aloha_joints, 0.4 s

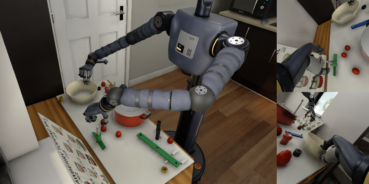R joints 3 55 -13 60 151 -63 -111, 489 -437 61, 46 49 -74, 51 54 67, 6, tips 15 34 124, 24 54 126, 7 55 125, -10 40 66, -22 39 60. L joints 76 19 -88 68 87 -47 -15, 632 -3 142, 0 1 -100, -49 87 1, 59, tips 15 -10 124, 24 -84 125, 7 -84 125, -10 -40 66, -21 -39 59. Torso joints 781. Camera 925 634 827, -51 -63 -59, -80 59 6
[1.321, 0.331, -1.537, 1.182, 1.524, -0.814, -0.269, 0.62, 0.015, -0.010, 0.124, 0.024, -0.084, 0.125, 0.007, -0.084, 0.125, -0.010, -0.040, 0.066, -0.021, -0.039, 0.059, 0.044, 0.957, -0.219, 1.056, 2.635, -1.105, -1.940, 0.06, 0.015, 0.034, 0.124, 0.024, 0.054, 0.126, 0.007, 0.055, 0.125, -0.010, 0.040, 0.066, -0.022, 0.039, 0.060, 0.781]

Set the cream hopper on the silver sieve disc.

[1.321, 0.332, -1.537, 1.182, 1.524, -0.814, -0.269, 0.62, 0.015, -0.010, 0.124, 0.024, -0.084, 0.125, 0.007, -0.084, 0.125, -0.010, -0.040, 0.066, -0.021, -0.039, 0.059, 0.044, 0.958, -0.220, 1.055, 2.635, -1.104, -1.941, 0.00, 0.016, 0.043, 0.122, 0.023, 0.049, 0.124, 0.006, 0.049, 0.123, -0.010, 0.040, 0.066, -0.021, 0.039, 0.060, 0.781]
